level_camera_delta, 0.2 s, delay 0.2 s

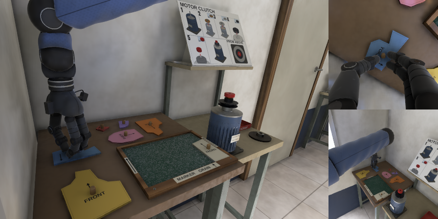R -267 302 477, 1 100 0, 91 0 -41, 17, tips 0 -20 177, 15 19 178, -15 19 178. Camera 337, 2 32 95, 100 -6 0

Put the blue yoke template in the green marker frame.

R500507500500500500485t500508499i500493500m500491500
